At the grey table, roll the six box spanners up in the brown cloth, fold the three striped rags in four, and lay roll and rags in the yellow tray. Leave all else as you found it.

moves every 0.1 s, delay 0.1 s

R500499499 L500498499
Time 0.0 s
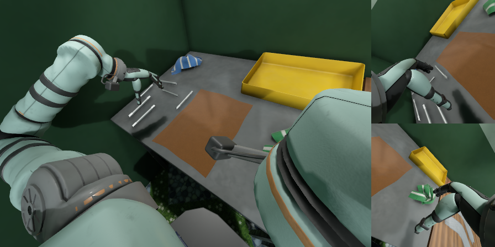C551 R532563273500600500570500572081t513490603i518589604m503590605e583502232 L456572345500600500430500429081t513510603i518411604m503411605e380554293 E545541

E492499
E473497
R500498498 L500498498 E444494
E413491
E385487
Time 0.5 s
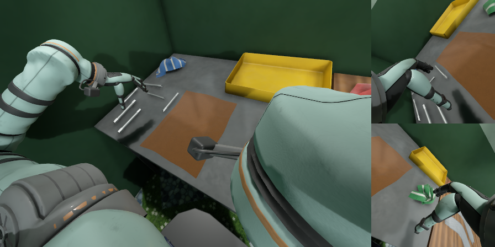C552 R527562274500600500562500579081t513490603i518589604m503590605e583502239 L444571337500600500438500421081t513510603i518411604m503411605e375553277 E533540

E363485
E349483
E344483
E348483
E361485
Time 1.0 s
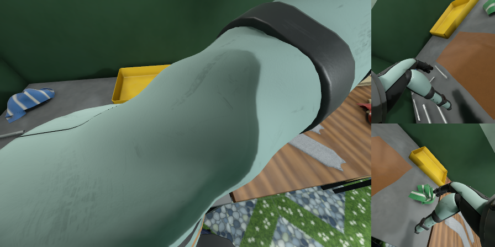C552 R490564279500600500494500600081t513490603i518589604m503590605e556503289 L387572271500600500506500400081t513510603i518411604m503411605e374554180 E492535

E383487
E411490
E444494
hold
hold
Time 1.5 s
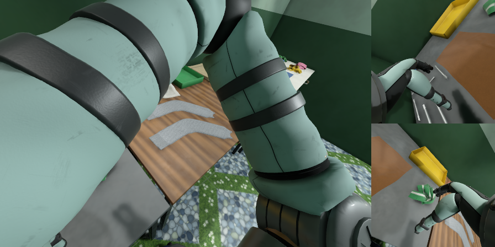C544 R458566265500600500440500580081t513490603i518589604m503590605e507506310 L377575200500600500560500420081t513510603i518411604m503411605e417557118 E461532

hold
hold
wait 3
E489501
E463502
E429504
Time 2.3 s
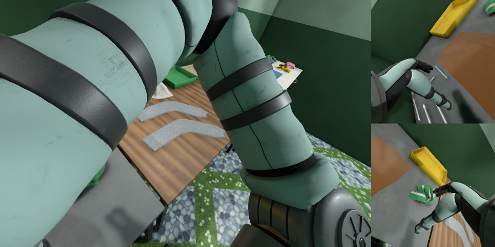C543 R459568261500600500437500577081t513490603i518589604m503590605e506508308 L380577194500600500563500423081t513510603i518411604m503411605e423559113 E458532

E398506
E380508
E378508
E393507
E423505
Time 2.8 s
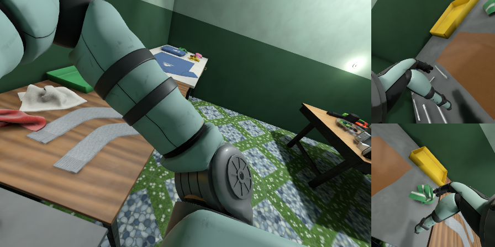C537 R449568239500600500406500535081t513490603i518589604m503590605e466507303 L414576141500600500594500465081t513510603i518411604m503411605e492558093 E426534

hold
hold
hold
hold
hold
hold
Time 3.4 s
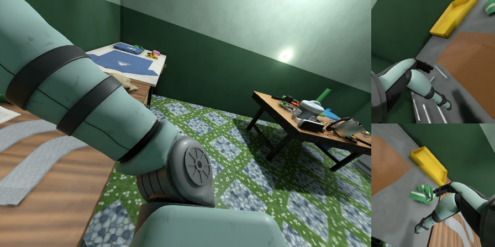C534 R449567225500600500400500508081t513490603i518589604m503590605e448507291 L442575121500600500600500492081t513510603i518411604m503411605e530558096 E414534

hold
E507500
E528502
E560504
E592506
E614507
E620507
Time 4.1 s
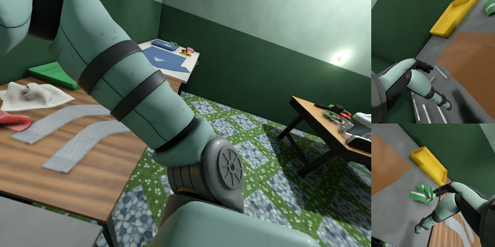C538 R448568237500600500405500530081t513490603i518589604m503590605e462507302 L419576137500600500595500470081t513510603i518411604m503411605e499558093 E434536

E609506
E583505
hold
hold
hold
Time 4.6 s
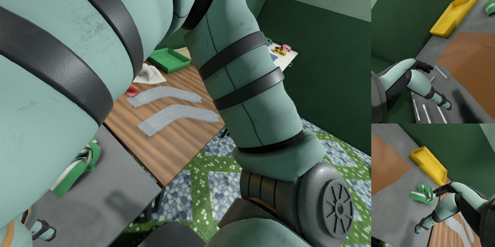C547 R459559260500600500433500574081t513490603i518589604m503590605e504499309 L383568189500600500567500426081t513510603i518411604m503411605e430550110 E458537

hold
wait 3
R501499500 L501499500
R501500500
Re499499500 L502499500e500497499
Re499496500 Le500494498
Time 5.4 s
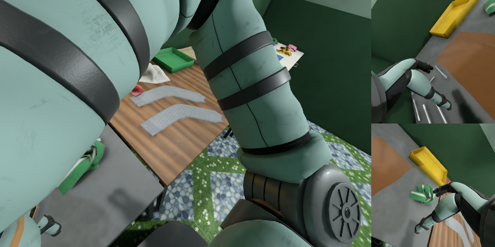C548 R458567261500600500435500576081t513490603i518589604m503590605e504506309 L380575193500600500565500424081t513510603i518411604m503411605e425557112 E458537

Re499494499 Le500491498
Re499495499 Le500490498
Re499495499 L501500500e500490498
R501500501e500492499 Le500488497
Re500490498 Le500486497
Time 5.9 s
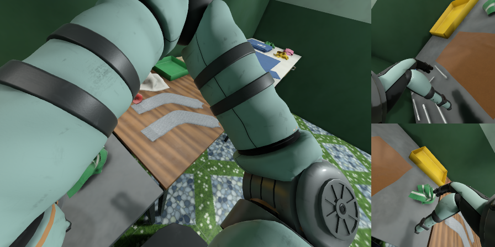C547 R455576264500600500435500576081t513490603i518589604m503590605e501511311 L378584194500600500565500424081t513510603i518411604m503411605e424562113 E458537

Re499492497 Le501487498
Re499493497 Le501488498
Re499493498 Le500489499
Re499492497 Le500488499
Re499492496 L501498500e501488499
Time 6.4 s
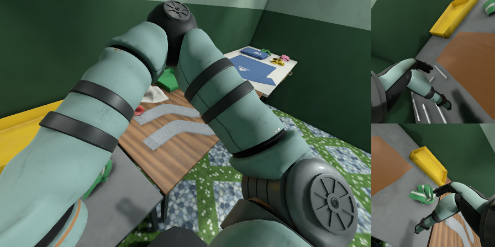C544 R452585272501600500435500576081t513490603i518589604m503590605e497516317 L375594203500600500565500424081t513510603i518411604m503411605e422564120 E458537

Re499492497 Le501489499
Re500492496 Le501489500
Re500493497 L502498500e501491500
R501498500e500494497 Le501493500
Re500496498 Le501495500
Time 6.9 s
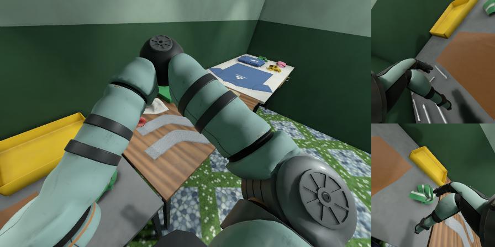C542 R442598275500600500434500575081t513490603i518589604m503590605e487524318 L365606205500600500566500425081t513510603i518411604m503411605e414571122 E458537

Re500497499 L501497500e501496500
R502497500e500498499 Le501498500
Re500499499
hold
R501498500
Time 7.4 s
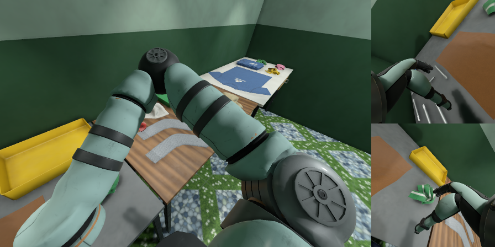C541 R447604276500600500433500574081t513490603i518589604m503590605e492528320 L371612205500600500567500426081t513510603i518411604m503411605e422574123 E458537

hold
hold
hold
R503500498499500500500
R505503495496499498500
R507506492492497495500e503507505
